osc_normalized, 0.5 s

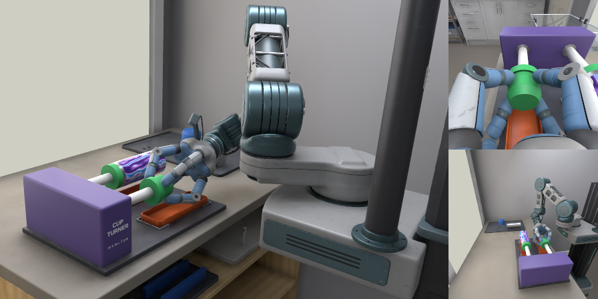R 385 201 92, 4 96 -29, 70 -23 -68, 44, tips 0 -31 156, 32 0 156, 0 32 156, -31 0 156. Base. Camera -204 884 467, 51 -80 -30, -83 -55 6

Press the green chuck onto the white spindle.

[0.002, -0.130, 0.054, -0.015, 0.004, 0.001, -0.07, 0.000, -0.274, 0.056, 0.340, 0.000, 0.099, 0.003, 0.348, 0.094, -0.339, 0.000, 0.088, 0.000, 0.000, 0.000]
